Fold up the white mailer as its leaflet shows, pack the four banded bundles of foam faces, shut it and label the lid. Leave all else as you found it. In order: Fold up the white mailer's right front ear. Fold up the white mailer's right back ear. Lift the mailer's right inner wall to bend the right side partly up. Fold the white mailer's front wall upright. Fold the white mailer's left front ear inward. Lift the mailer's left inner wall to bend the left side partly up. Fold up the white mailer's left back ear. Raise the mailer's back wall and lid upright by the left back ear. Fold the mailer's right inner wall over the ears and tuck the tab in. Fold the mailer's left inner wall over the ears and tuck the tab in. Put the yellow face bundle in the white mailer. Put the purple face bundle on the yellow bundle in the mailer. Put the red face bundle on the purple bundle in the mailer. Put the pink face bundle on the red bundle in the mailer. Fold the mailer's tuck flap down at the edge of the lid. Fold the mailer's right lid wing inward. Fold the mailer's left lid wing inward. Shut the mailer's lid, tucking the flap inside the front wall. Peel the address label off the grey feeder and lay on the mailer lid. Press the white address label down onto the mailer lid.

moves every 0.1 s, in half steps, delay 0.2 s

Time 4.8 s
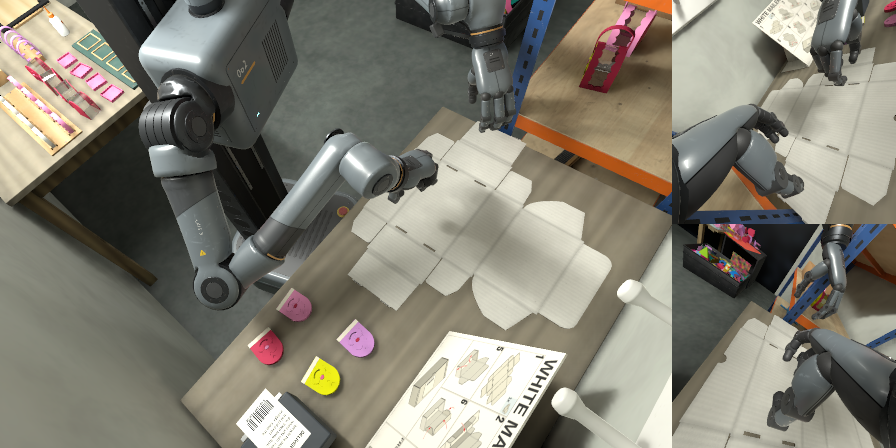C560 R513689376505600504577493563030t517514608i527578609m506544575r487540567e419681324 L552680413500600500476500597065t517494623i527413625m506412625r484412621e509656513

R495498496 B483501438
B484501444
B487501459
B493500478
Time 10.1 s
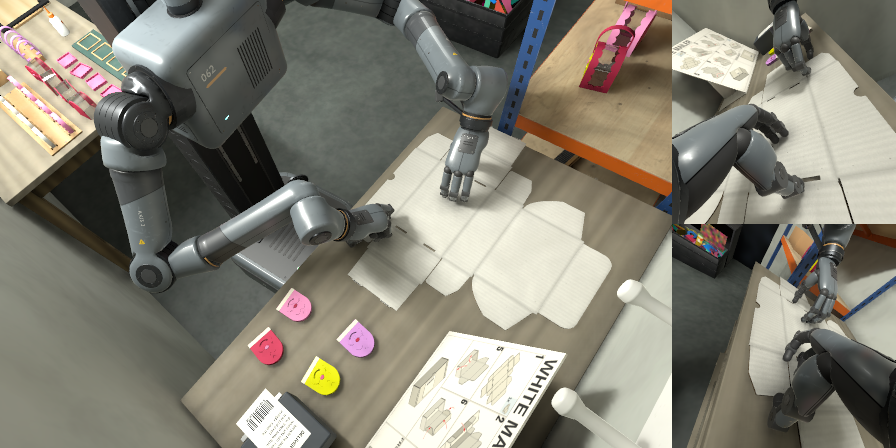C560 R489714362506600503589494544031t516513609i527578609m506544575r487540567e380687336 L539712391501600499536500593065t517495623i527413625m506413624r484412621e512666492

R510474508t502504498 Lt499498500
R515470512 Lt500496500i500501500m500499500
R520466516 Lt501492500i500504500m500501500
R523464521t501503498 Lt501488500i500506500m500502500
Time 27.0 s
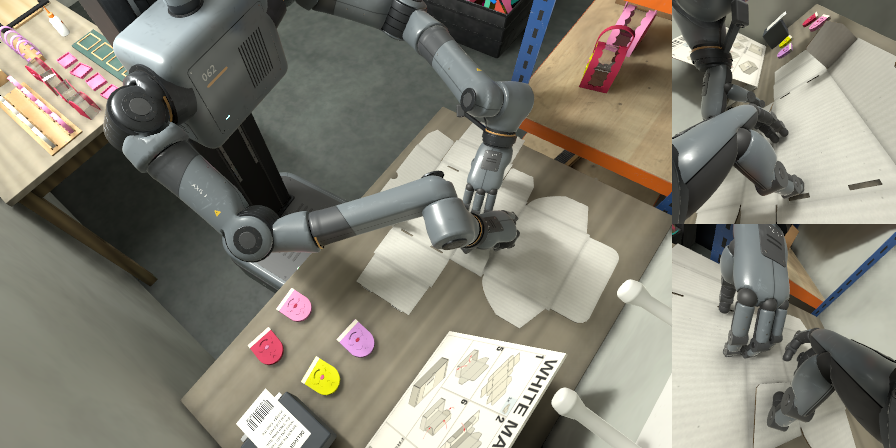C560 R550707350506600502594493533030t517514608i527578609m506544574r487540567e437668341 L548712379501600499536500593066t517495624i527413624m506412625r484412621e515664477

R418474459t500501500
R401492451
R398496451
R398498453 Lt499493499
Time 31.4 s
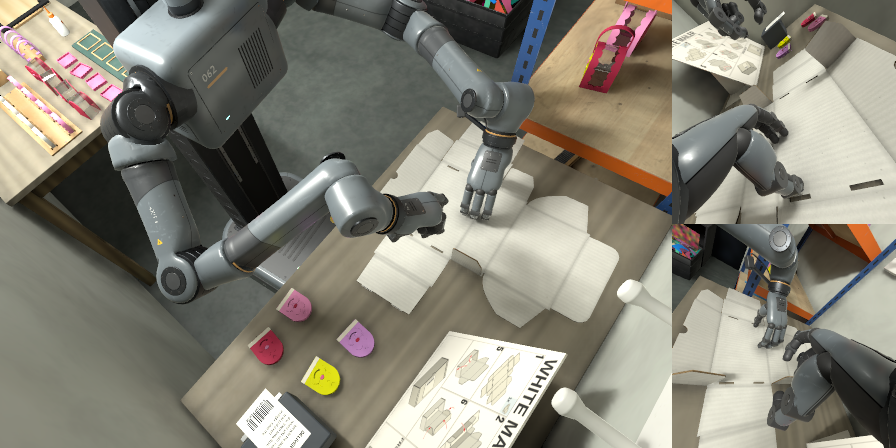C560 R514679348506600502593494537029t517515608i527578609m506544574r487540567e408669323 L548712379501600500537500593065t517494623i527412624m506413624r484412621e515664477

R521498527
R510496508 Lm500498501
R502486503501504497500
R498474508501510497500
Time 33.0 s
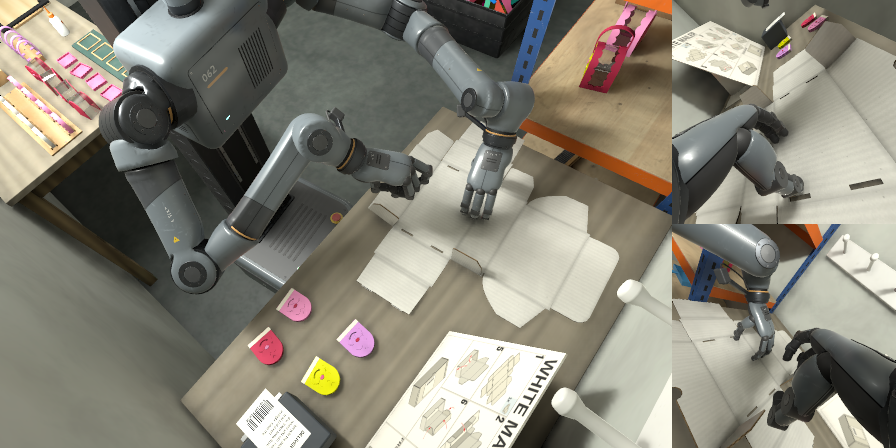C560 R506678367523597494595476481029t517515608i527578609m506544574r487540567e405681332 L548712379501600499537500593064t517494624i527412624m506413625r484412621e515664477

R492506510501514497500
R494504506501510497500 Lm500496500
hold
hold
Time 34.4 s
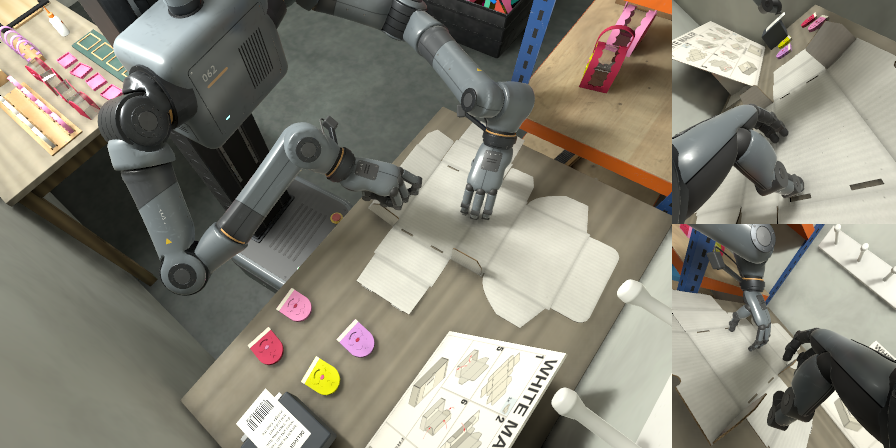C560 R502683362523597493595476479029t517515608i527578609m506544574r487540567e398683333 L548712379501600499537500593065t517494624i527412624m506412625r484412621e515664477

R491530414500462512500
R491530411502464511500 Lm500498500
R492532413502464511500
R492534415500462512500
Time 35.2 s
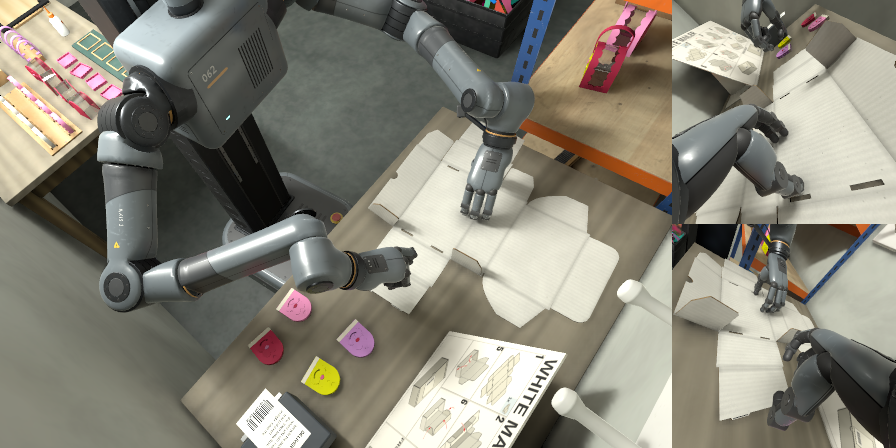C560 R498698327509600502595491531029t517515608i527578609m506544574r487540567e383666319 L548712379501600499537500593066t517494623i527412624m506412624r484412621e515664477

R503560498
R501540502 Lt503500501
R504520507
R510508512
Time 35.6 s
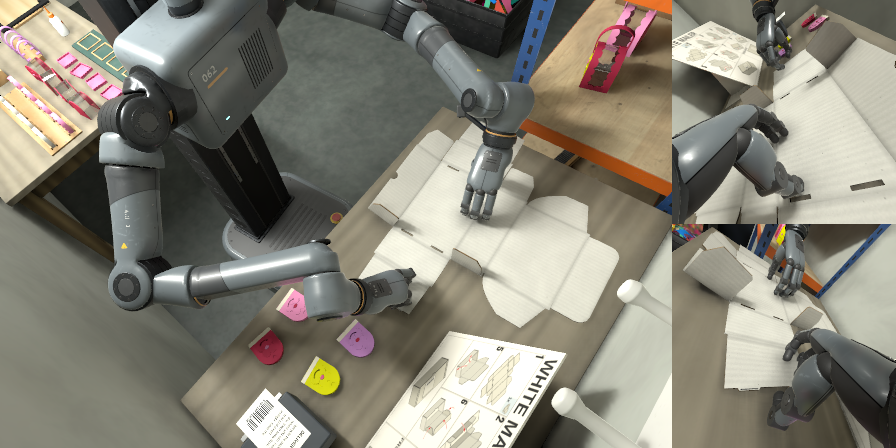C560 R498713324506600503592493537029t517515608i527578609m506544574r487540567e385669320 L548712379501600499537500593066t517494623i527412624m506412624r484412621e515664477

R516506518 Lt503500500
R516506518
R511504514
hold
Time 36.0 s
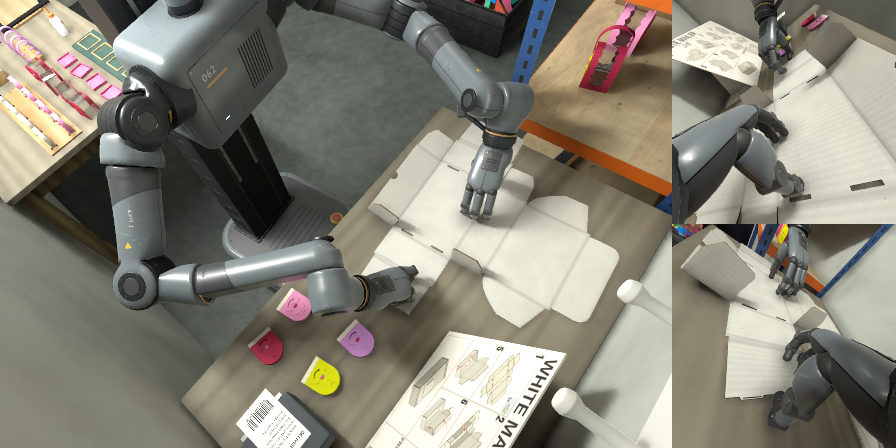C560 R499714326506600502593493537030t517514608i527578609m506544574r487540567e386671321 L548712379501600499537500593065t517494624i527412624m506412625r484412621e515664477

R508506509t502501500
R508506509 L500520507
Rt503502499 Lt503498500
hold
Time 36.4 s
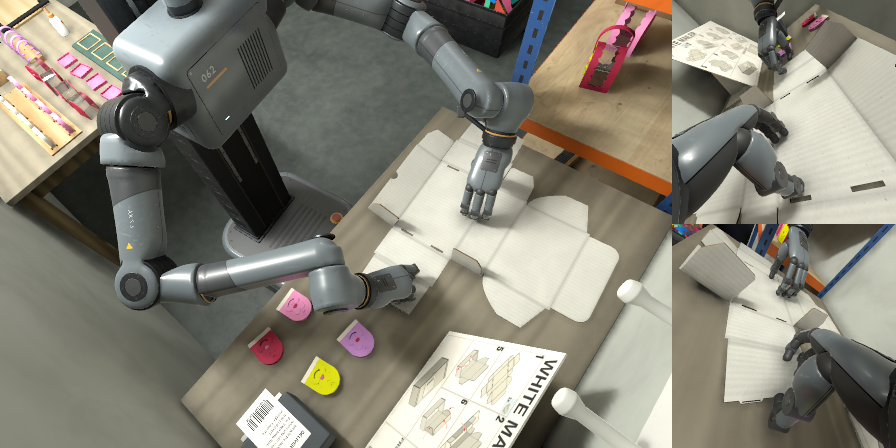C560 R500714326506600502593493537031t516513608i527578609m506544574r487540567e387671321 L548712379501600499537500593066t517495623i527412624m506413625r484412621e515665477

R504502507t503503499
R503494505t503503499
R503486505 Lt502497501
R504480507500500500500t503503499 L499520506
R507474507 Lm500498501
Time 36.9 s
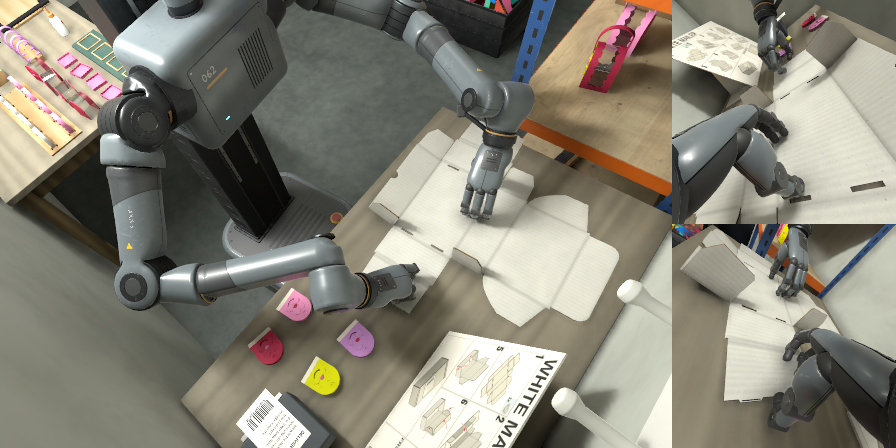C560 R500713327506600502592493537030t517514608i527578609m506544574r487540567e387671321 L548712380501600499537500593066t517495623i527412624m506413624r484412621e515665477

R507468507 L499520503t502497501
R509458511
R513452513t502502499 Lt502496500
R517446520
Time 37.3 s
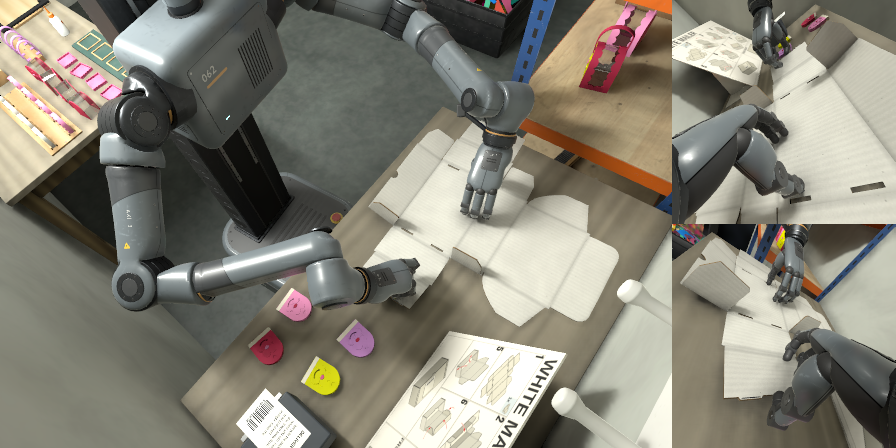C560 R500707327506600502592494538029t518515608i527578609m506544574r487540567e387669320 L548712380501600500537500593066t517495624i527412624m506413625r484412621e515664477

R520444525 Lm500497501
R525442529 Lt502495500
R527444532
R531448538t500500499
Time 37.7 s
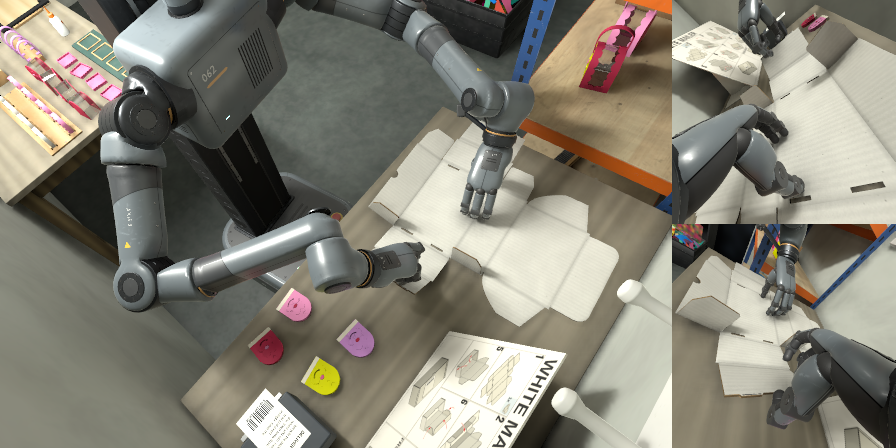C560 R502697331506600502592494538028t518516608i527578609m506544574r487540567e390666318 L548712380501600499537500593066t517495624i527412624m506413625r484412621e515664477

R534454543
R536460546t500499500 Lt502495500
R538466545t500499500 Lt502494500
R539472547 Lm500497501
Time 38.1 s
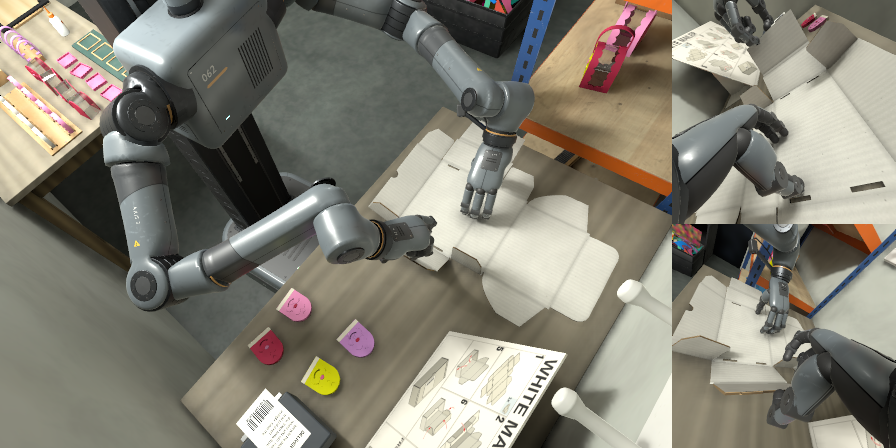C560 R508685339506600502592494538028t518516607i527578609m506544574r487540567e398664318 L548712380501600499537500593066t517495623i527412624m506413625r484412621e515664477

R539480547t500499500 Lt502494501
R539488547 L498520501
R538494545t500499500
R527498532 Lt501494501
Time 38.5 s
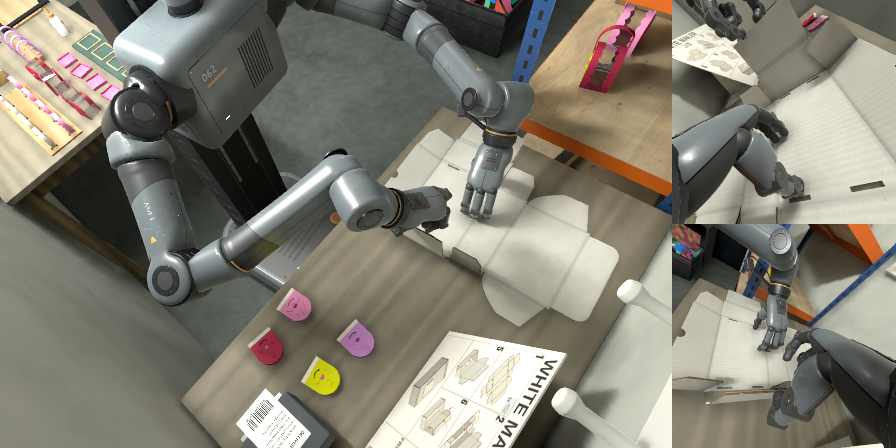C560 R516679350506600502592494538029t518515608i527578609m506544574r487540567e408662319 L548712380501600499537500593066t517495623i527412624m506412625r484412621e515665477

R513500513 Lt501493500
R502490503502504499500t499499500
R499474506501508497500
R491478513500516496500
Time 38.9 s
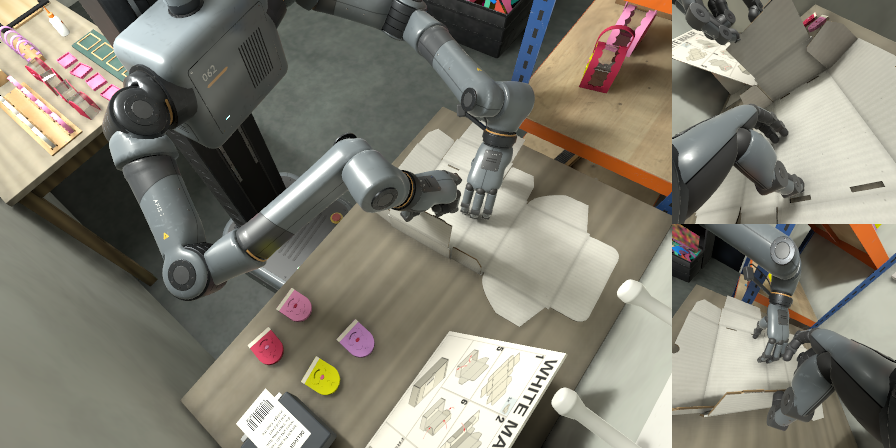C560 R520678356506600502592494538030t518515608i527578609m506544574r487540567e415662321 L548712380501600500537500593066t517495624i527412624m506412625r484412621e515664477

R483496518500524493500
R477510519499530491500
R475514520499532491500t500501500 Lt501493500
R476514522502532492500
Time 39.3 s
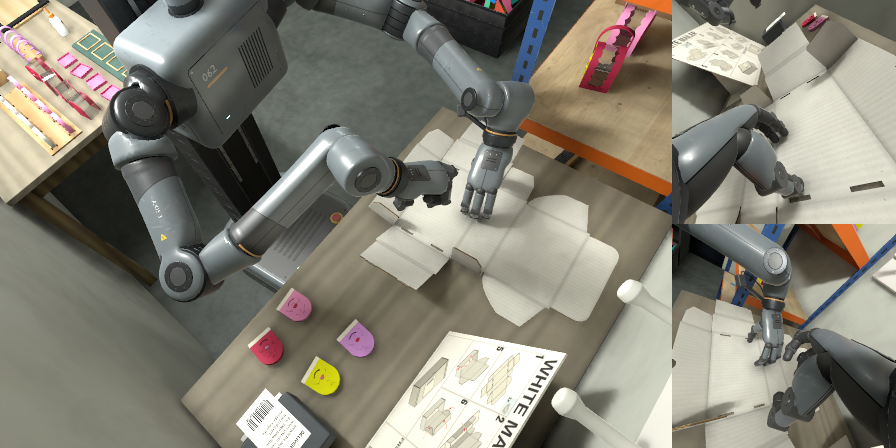C560 R517674359511599501596489524030t517514608i527578609m506544574r487540567e412663321 L548712380501600499536500593066t517495624i527412624m506412625r484412621e515664477

R476514522502532492500
R476514522499532491500
R476516522499532491500 Lt501492501
R476514522499532491500
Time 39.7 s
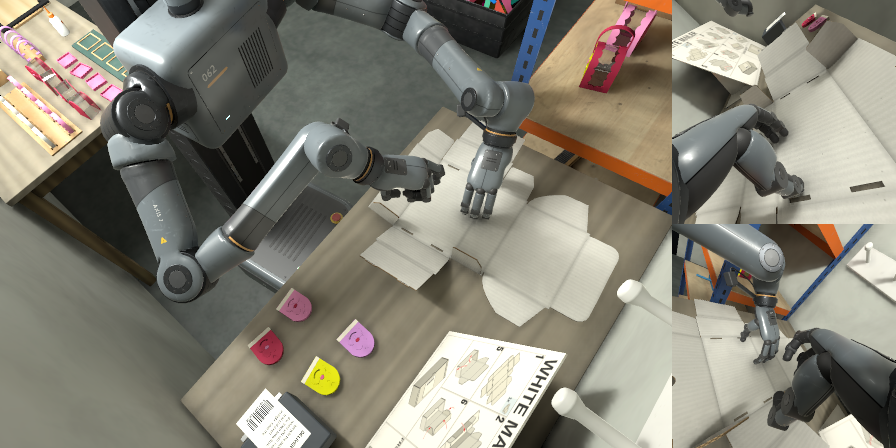C560 R511677364518598498598482500029t517515608i527578609m506544574r487540567e407670323 L548712380501600499536500593066t517495623i527412624m506412625r484412621e515664477

R476514522500530493500
R481512519500528493500
R485510514500522496500
R490508511500514496500
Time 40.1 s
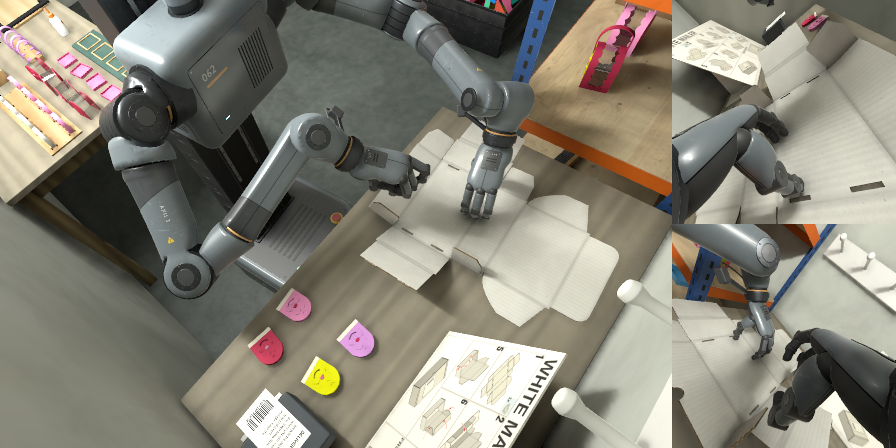C560 R506679368523597494595476480029t517515608i527578609m506544574r487540567e405676328 L548712380501600500536500593065t517494624i527412624m506412625r484412621e515664477

R495506508501510497500 L499522503t501492500
R498504501500506500500
R502502499
hold
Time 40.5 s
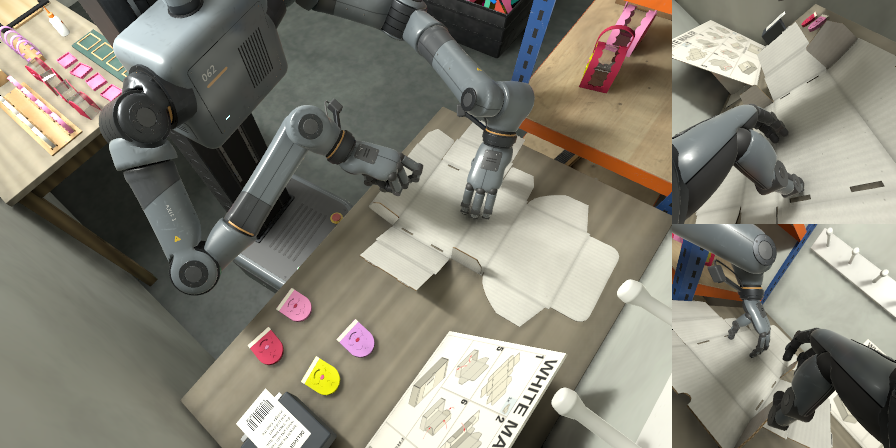C560 R503680371526596491590473467029t517515608i527578609m506544574r487540567e405680331 L549712380501600500536500593065t517494624i527412624m506412625r484412621e515664477

R503504498500500500500
hold
hold
R503502498t500499502i500502503m500500502 Lt501492499m500499500
Rt500494509i500509511m500503516
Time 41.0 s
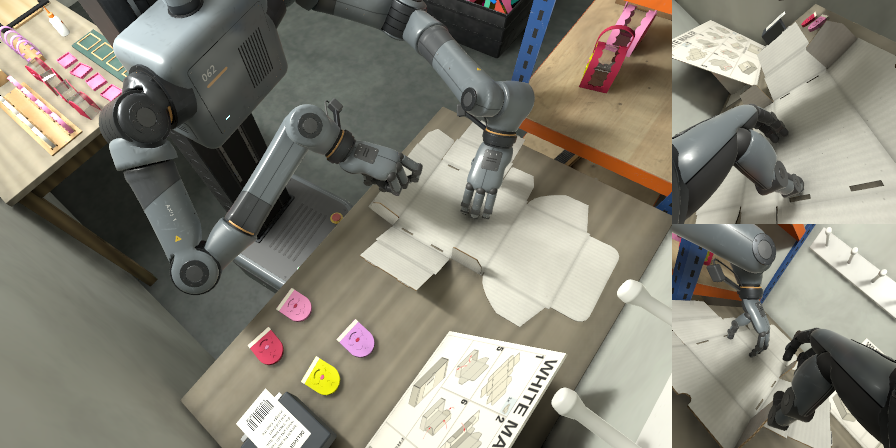C560 R503680371526596491590472467029t517515608i527578609m506544574r487540567e405680331 L549712380501600500536500593065t517494624i527412624m506412625r484412621e515664477

Rt500485514i501519515m500517537
Rt500478512i502523511m500548546
Rt500479505i501514504m500558533 Lt501493500m500500501
Rm500542513 L497520499
Ri500502499m500523500 Lt501493501
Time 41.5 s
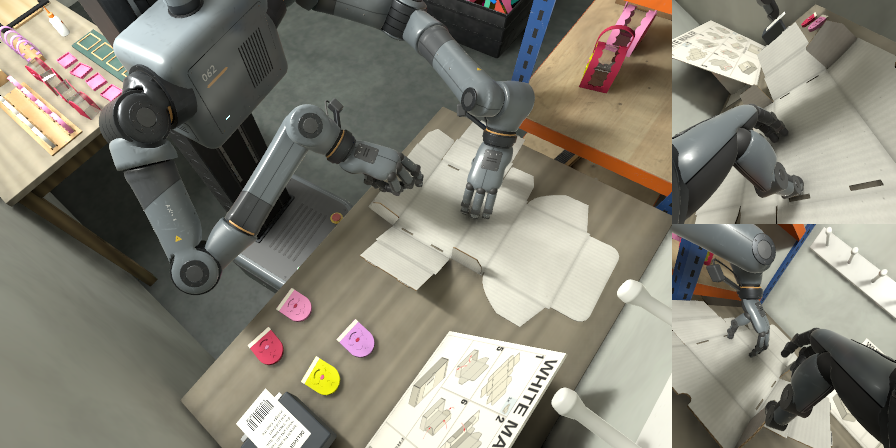C560 R503680371526596491590472467061t517501622i528598624m506559612r487540567e406680331 L549712380501600499536500593066t517494623i527412624m506411624r484412621e515664477

Rt500497499m500509499
Lm500500501
Rt500499500 Lt501492501
hold
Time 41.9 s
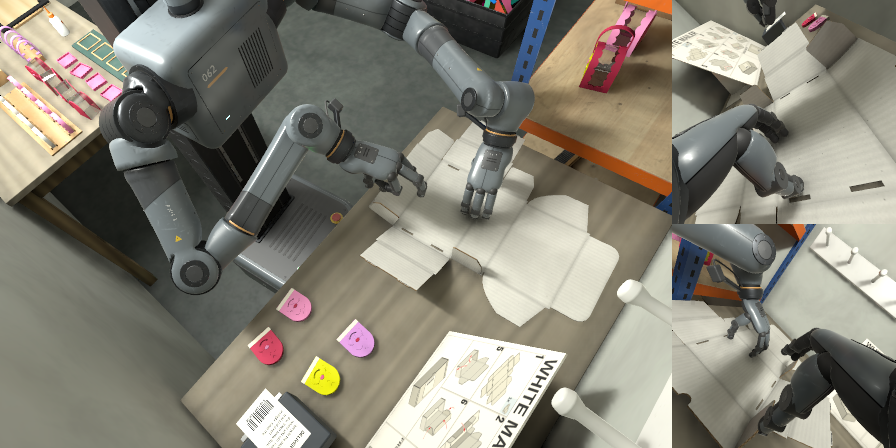C560 R503680371526596491590472467096t517488622i529601625m506605624r487540567e406680331 L548712380501600499536500593065t517494623i527413624m506412624r484412621e515664477

R500510504 Lm500500501
R497526518
R496546528
R494562532
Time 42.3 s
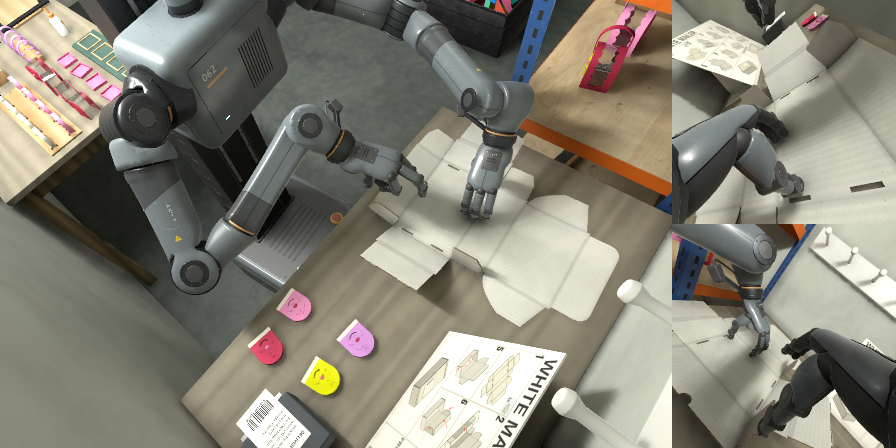C560 R503680371526596490590472467096t517487622i529602625m506607624r487540567e405680331 L548712380501600500536500593065t517494624i527413624m506412624r484412621e515664477

R494574525e477516512 Lt501492500
R497582514e472512508
R506576499501500502500
R518562487501500506500
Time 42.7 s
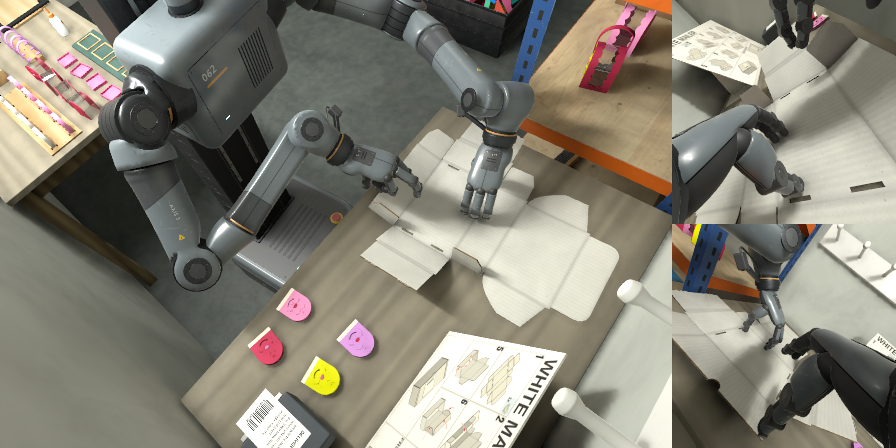C560 R501693378526596490590472467096t517487622i529602625m506607624r487540567e402684334 L548712380501600500536500593065t517494624i527413624m506412625r484412621e515664477

R531532478506500513500
R540498473510500524500
R543482471513500532500
R542484473512500535500t501507502 L498522504m500500501
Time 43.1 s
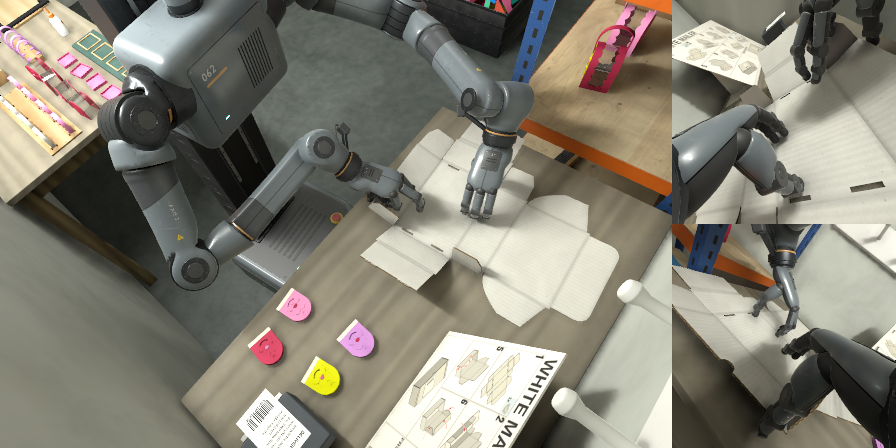C560 R504705376521597492591477467096t517485621i529602625m506607624r487540567e401685335 L549712380501600500536500593065t517494624i527413624m506412625r484412621e515664477

R542494476512500535500t501509503
R541500474513500536500t502511504e566468503
R539508476512500535500e561468504
R532512480514500534500t500501500 Lt501496500
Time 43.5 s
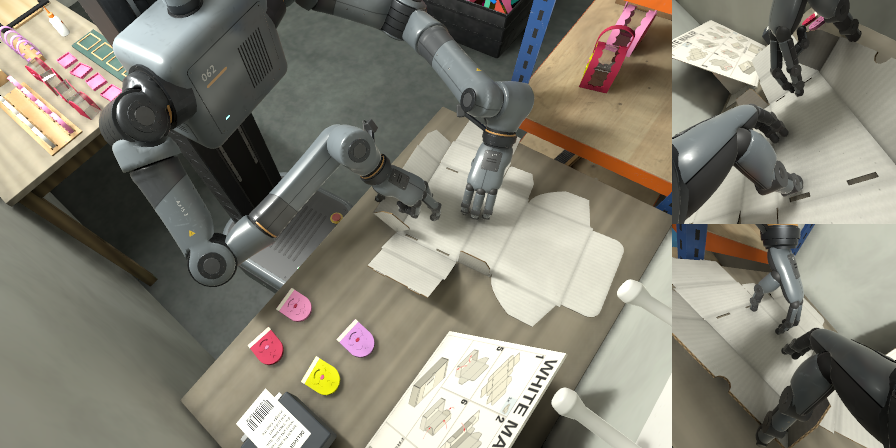C560 R511703371497600501594503466096t516482620i529602625m506607624r487540567e414681335 L549712379501600499536500593063t517491624i527413624m506412625r484412621e515664477

R522516486512500530500t500498499 Lt501497500
R512516493509500525500t499497499
R503516498507500519500 Lt501498500
R499518498506500513500 L498522504
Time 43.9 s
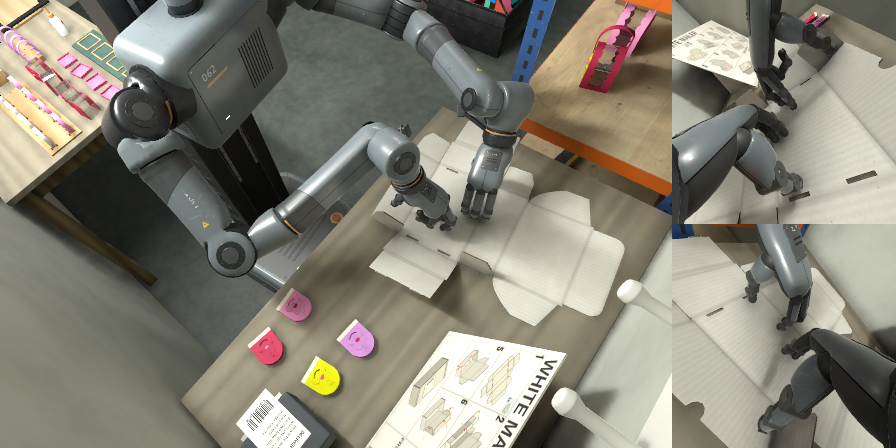C560 R516704368474596509590527467096t518490622i529602625m506607624r487540567e426675337 L549712380501600499536500593062t517491624i527413624m506412625r484412621e515664477

R496520498504500510500m500501501 L497522502t501499500m500501500
R496522500503500508500 L498522504t501499500m500502500
Rm500501502 Lt502500500
hold
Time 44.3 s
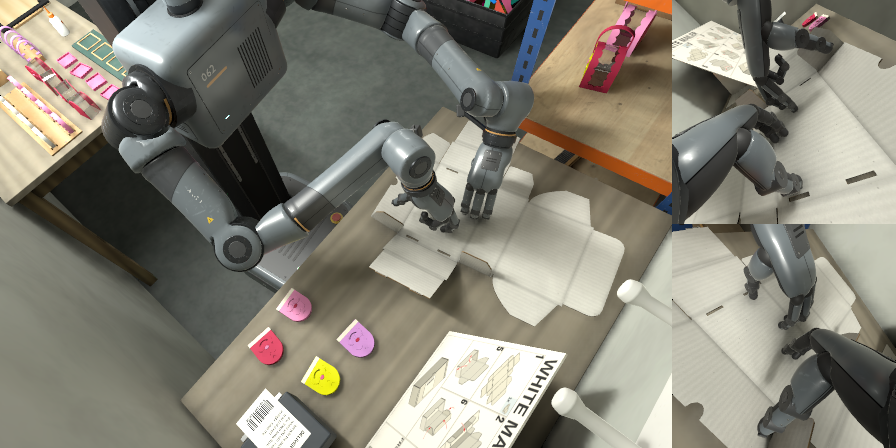C560 R517705367465593513587537468096t517487622i529602625m506606623r487540567e430673339 L548712380501600499536500593063t516492623i527413624m506412625r484412621e515664477

Rm500502502
Lt502500501
Lt503501501
hold
Rm500503501
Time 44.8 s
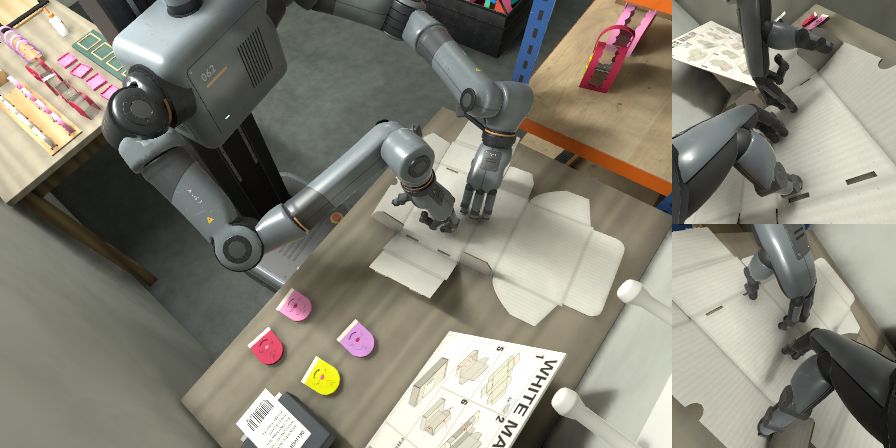C560 R517705367466593512587536468096t517487622i529602625m506606624r487540567e430673339 L548712379501600499536500593063t516492623i527413624m506412625r484412621e515664477

Lt503502500
hold
Lt504503500
hold
Rm500504501
Lm500500501
Lt504503501
hold
Lt504503500m500499500
Lt504504500
Rm500505500
hold
Lm500499500
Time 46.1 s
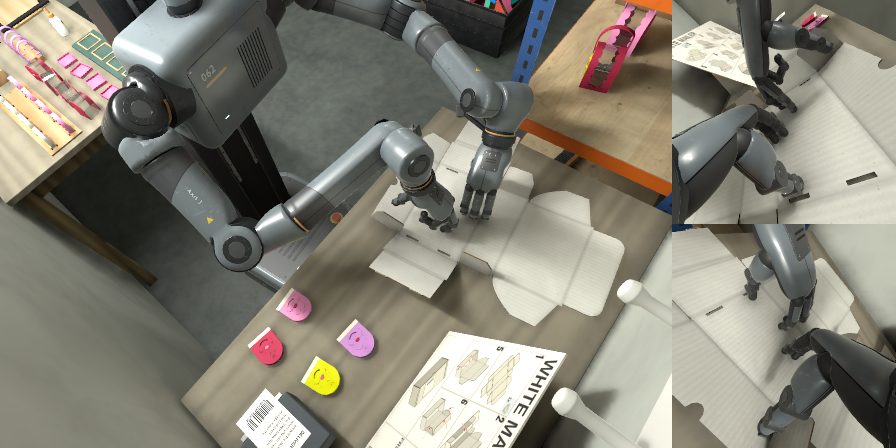C560 R517704368466593512588536468096t517487622i529602625m506606625r487540567e430673339 L548712379501600500537500593064t517493624i527413624m506413625r484412621e515664477

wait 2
Rm500505500 Lt504505500
hold
Rm500506500 Lt503505500m500498501
hold
R497522499
R497516499 L501524506
R496508498 L500526504t501503500
R502502492500494500500
R510500482498490489500 L500528504
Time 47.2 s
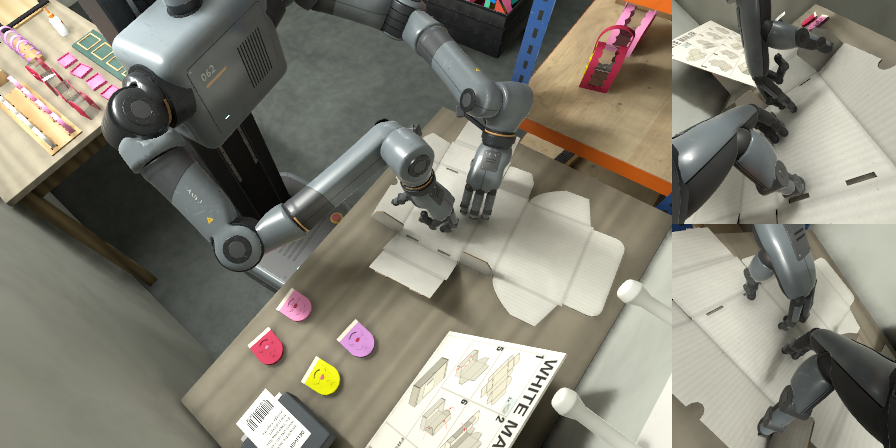C560 R517704368465593512587537468096t517487622i529602625m506607625r487540567e430673339 L548712379501600499536500593066t518495624i527413624m506413625r484412621e515664477

R512506481497490492500m500502499 Lt500502500
R509514485501492502500m500497500
R509520492505494511500m500495500 Lm500497501
R505522497505498516500m500496500 Lt499501500m500496501
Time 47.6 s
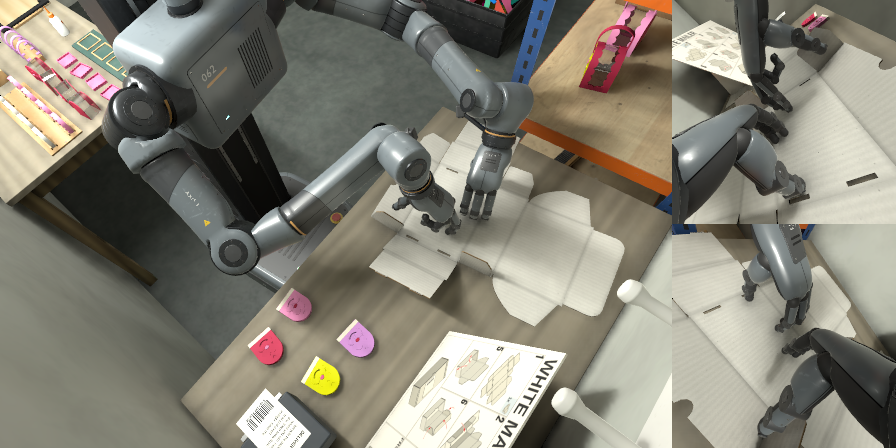C560 R518704365469595509591532473096t517487622i529603625m506612625r487540567e428673337 L548712379501600500536500593066t518496624i527413624m506414624r484412621e515664477

R499522498504500514500m500497500 Lt499501500
Lt499500500
Rm500497502
R497522499 Lt498500500m500496501
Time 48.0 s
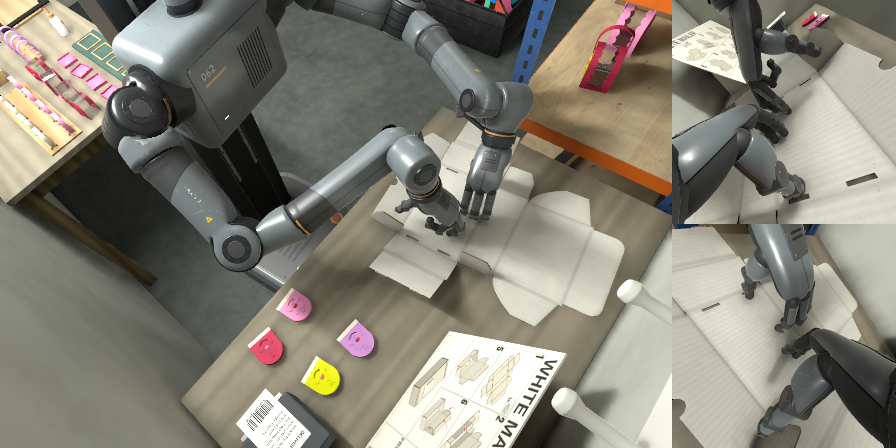C560 R519705364464593510590537476096t517487622i529603625m506608623r487540567e431671338 L548712379501600499536500593066t518495624i527413624m506413624r484412621e515664477

Rm500497503
Rm500497503 Lt498500500
hold
Lt498499500m500496501
Rm500497502
Lt497499500
hold
Lt497499500
Lm500496501
hold
Lt497498500
Rm500496502
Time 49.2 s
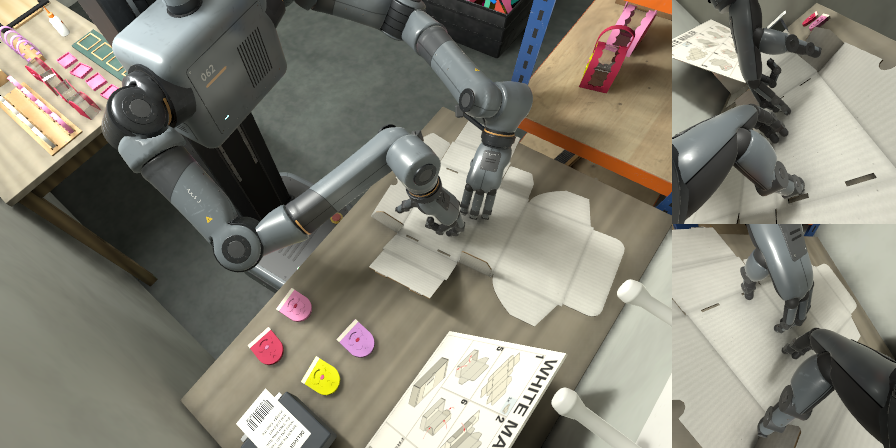C560 R519704364465593509590536475096t517487622i529603624m506607624r487540567e431671338 L548712380501600500535500593066t517495623i527412624m506412624r484412621e515665477

hold
hold
Lt496498500i500501501
hold
hold
Lm500497501
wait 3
Li500500499
Lm500498501
Lt496497500
hold
hold
Rm500495502
R496524500 L502528503
hold
R492516503504500510500 L502526503
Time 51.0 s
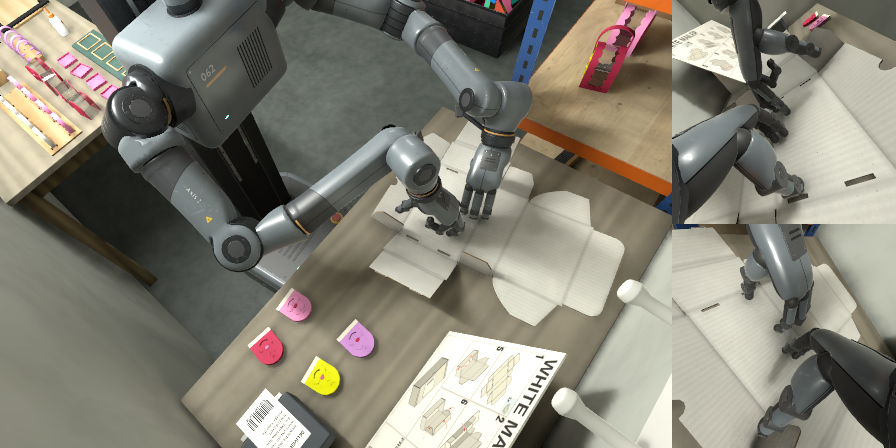C560 R519704364465593509590536475096t517487622i529604624m506608624r487540567e431671338 L548712380501600499535500594066t517495623i527413624m506412625r484412621e515665477

R484500508503500508500m500495503 L502524503
R477484512500500500500 L502522503m500499500
R474476514497500483500m500498501
R472478515494500471500m500503498 Lt497497500
R472484515490500466500 Lm500499501
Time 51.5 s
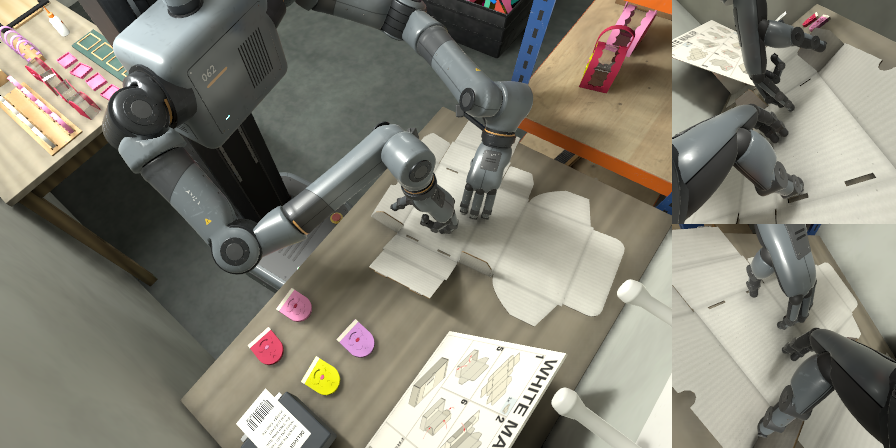C560 R516703366465593509590536475096t517487622i529604624m506603627r487540567e429672337 L548712380501600499536500593065t516494623i527413624m506412625r484412621e515665477

R475488516490500466500m500503498 Lm500500501
R476490518490500466500m500502499
R475492516490500466500 Lt499498500
R475492516490500466500e440514491 Lt500498500
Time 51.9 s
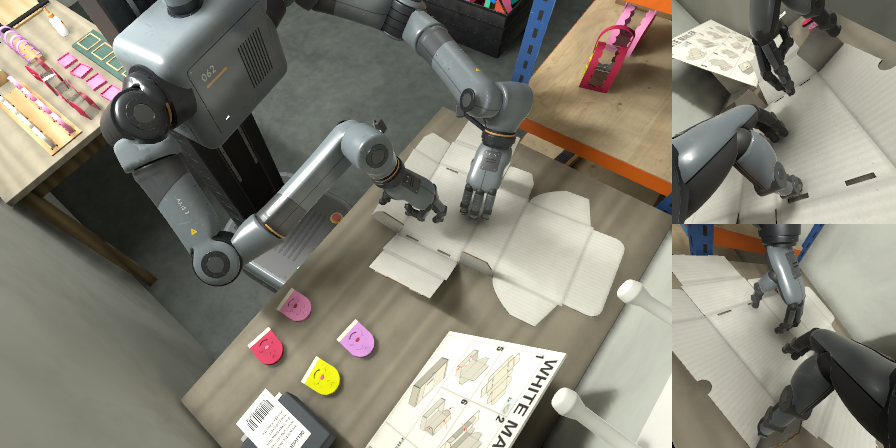C560 R511699369489599503596511474096t517487622i529604624m506606625r487540567e416678333 L548712380501600500536500593065t515494623i527413624m506412624r484412621e515665477

R475494516490500466500 Lt500498501m500500501
R475496516490500466500 Lt501498501
R478508514491500468500
R485532510493500474500
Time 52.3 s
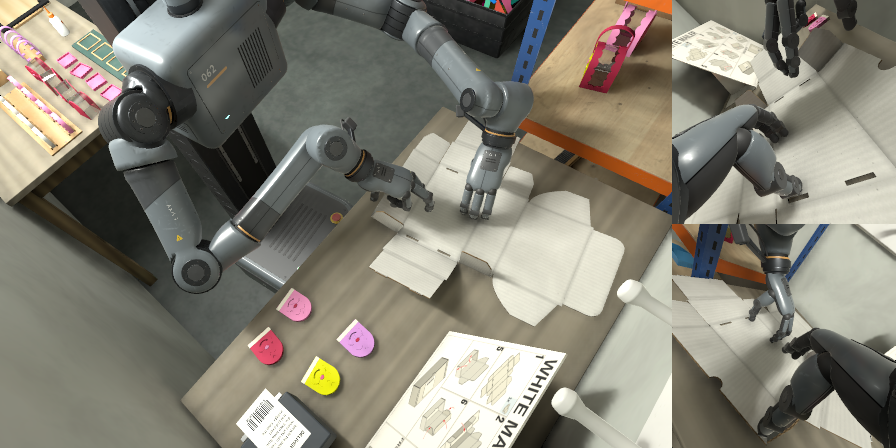C560 R506696372515599496595484474096t517487622i529604624m506607625r487540567e404681332 L548712380501600499536500593065t515494623i527413624m506412624r484412621e515664477

R490550506496500482500 Lt502498500
R497550502496500490500 Lm500500501
R505538497
R515520493e505498497 Lt503498500
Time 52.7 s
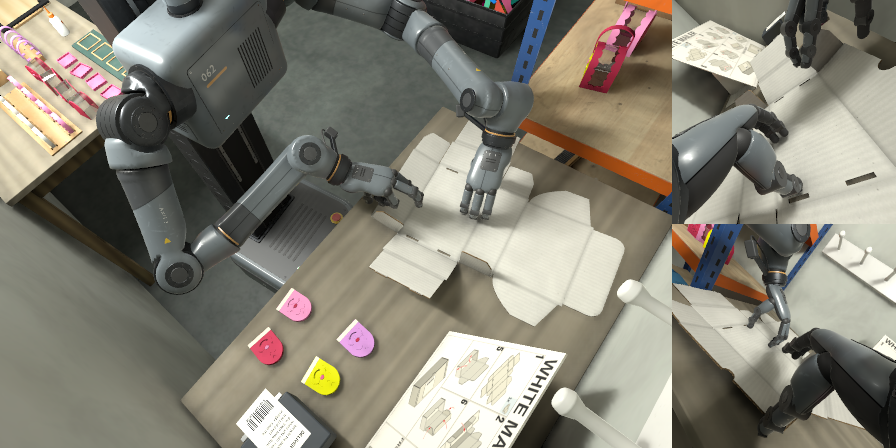C560 R502700375535593490590464475096t517487622i529604624m506607625r487540567e391685334 L548712379501600500536500593064t515493624i527413624m506412625r484412621e515664477

R517508489
R517502489
R514502491 Lt503498501
hold
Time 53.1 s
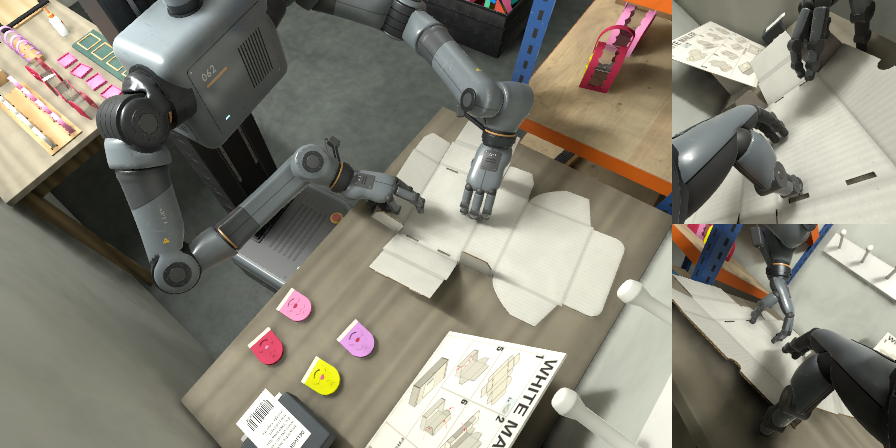C560 R503705374536593490589462476096t517487622i529604624m506607625r487540567e391685334 L548712379501600499537500593065t515494623i527413624m506412625r484412621e515664477

Lt504499500
Lt504499500
hold
hold
hold
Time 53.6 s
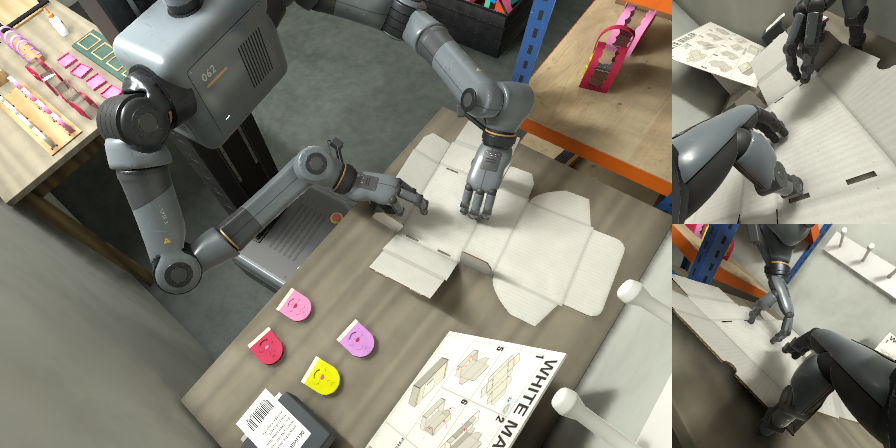C560 R505705373536593490589462476096t517486621i529604624m506607625r487540567e391685334 L548712379501600499537500593065t516494623i527413624m506412625r484412621e515664477

R506504499t501502500
R506506499 Lt504499500m500501500
Lm500501500
Rt500502501 Lt505499501m500501500
Rt500501500 Lm500500501
Rt500502500
Rt500504501
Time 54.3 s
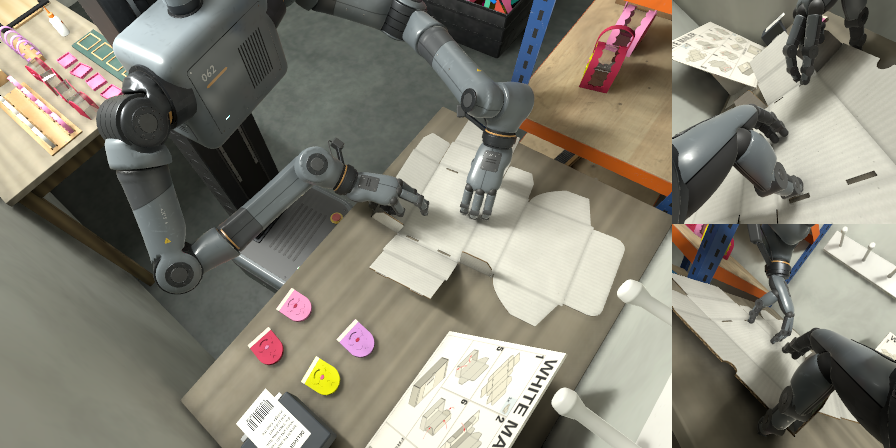C560 R505706373536593490589462476096t517487621i529604624m506607625r487540567e392685334 L548712379501600499537500593065t516494623i527413624m506412624r484412621e515664477

Rt500504501
Rt500505501
Rt500506501 Lt505499500m500499500
Rt500504501
R505502497
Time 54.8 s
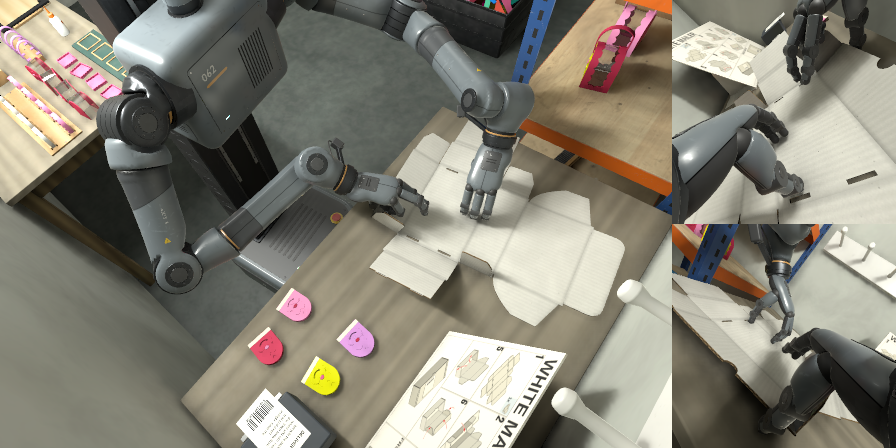C560 R505706373536593490589462476096t517489622i529604624m506607625r487540567e392685334 L548712379501600499537500593065t517494624i527413624m506413625r484412621e515664477

R508500495t500501500
hold
hold
R506502499 Lm500501500
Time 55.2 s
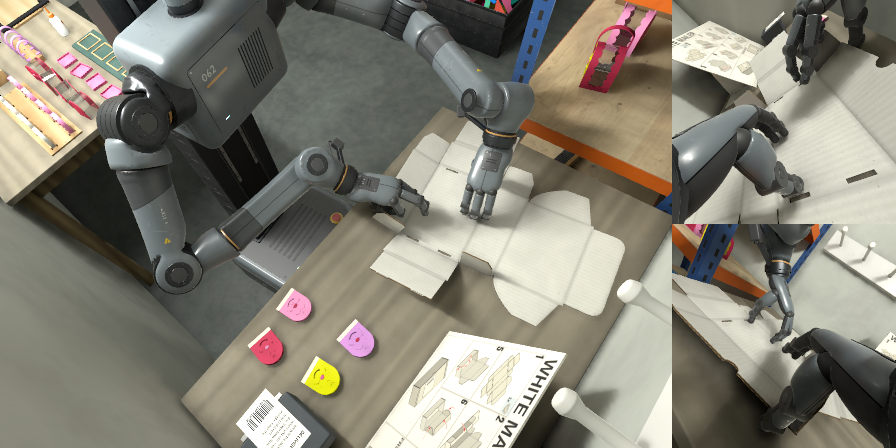C560 R505705372536593490589462476096t517490622i529604624m506607625r487540567e392685334 L548712379501600500537500593064t517493624i527413624m506412624r484412621e515664477

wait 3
Lm500501501
Lt504500501
Li500500501
hold
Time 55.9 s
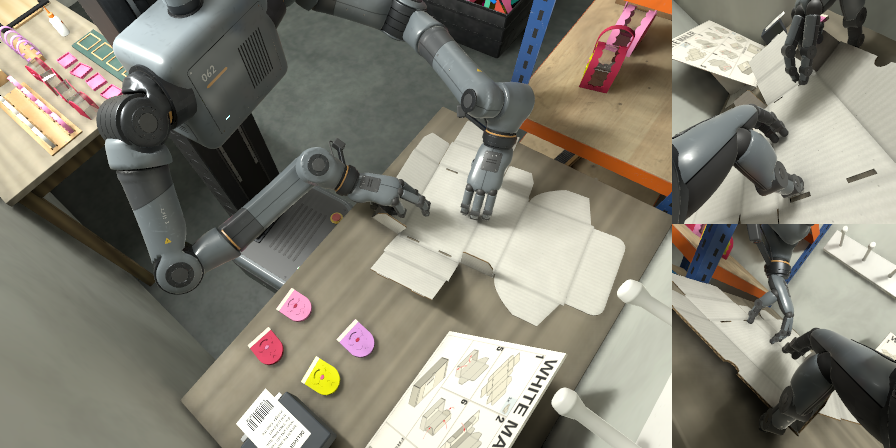C560 R506705372536593490589462476096t517491622i529604624m506607625r487540567e392685334 L548712379501600500537500593064t517493624i527413624m506412624r484412621e515664477

R506500499501500502500
R511496495502500503500 Lt504501500
R517492494503498508500 Li500500499
R524488490504498514500
R529486489507498522500t501502501
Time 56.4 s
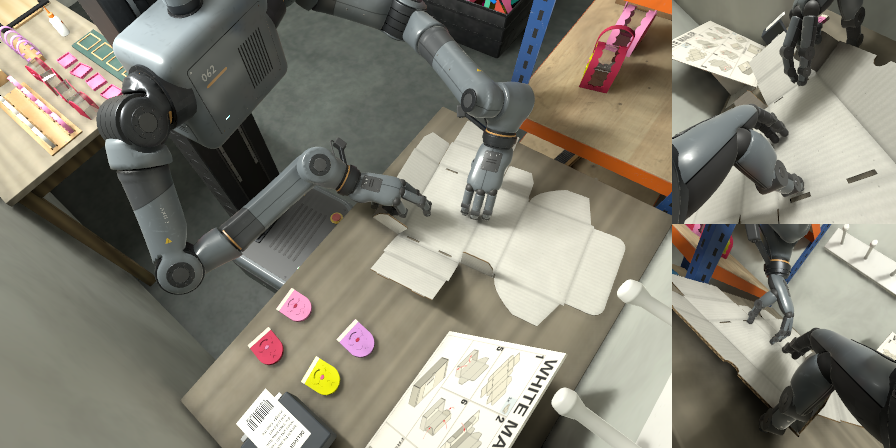C560 R507705372535593491590464475096t517490621i529604624m506607625r487540567e393685334 L548712379501600499537500593064t517494624i527413625m506412625r484412621e515664477

R532490487506500529500 Lt504501500
R534496486508500535500
R535498485511500536500
R536502487512500537500e572468498
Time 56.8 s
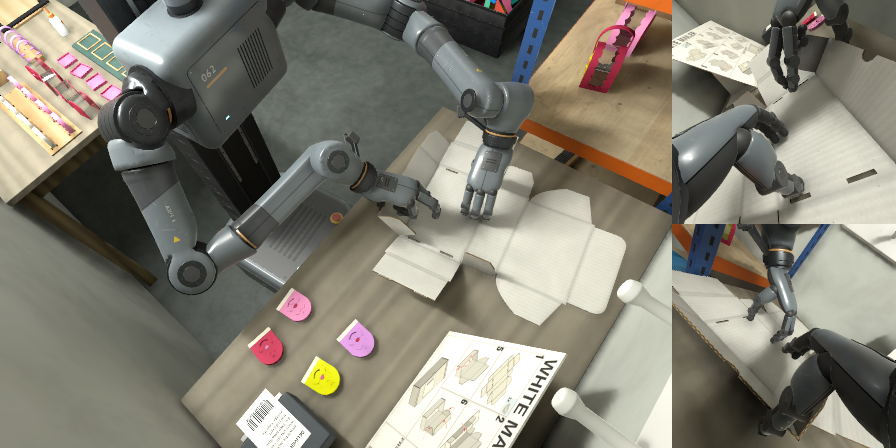C560 R511702370518598495595482475096t517487621i529604624m506607625r487540567e402682332 L549712379502600499537500593065t517494624i527413624m506413625r484412621e515664477

R537508484510500539500
R540512482509500537500t501505501 Lt503499500
R540518482509500537500
R534524483511500536500
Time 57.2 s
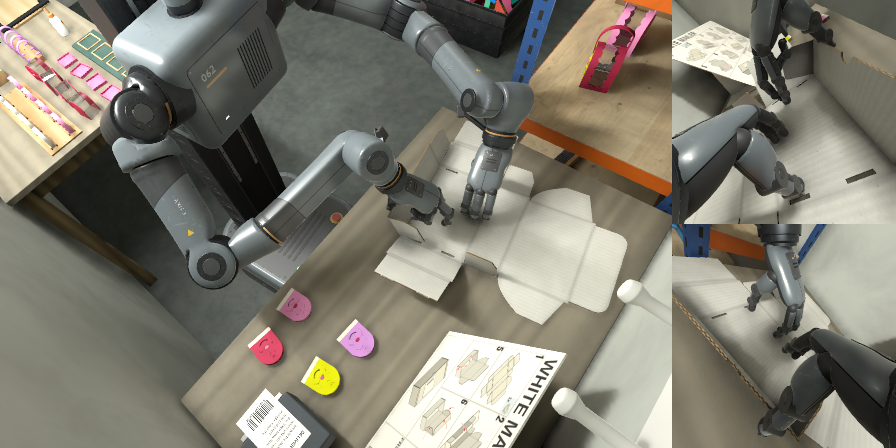C560 R515702367493600502597507475096t517487621i529604624m506607625r487540567e417675331 L548712379502600499536500593065t517495624i527413624m506413625r484412621e515665477

R521526489509500530500 Lm500499500
R510524496507502522500
R503522498502502515500 L498522504
R503524498502500511500 Lt503499500
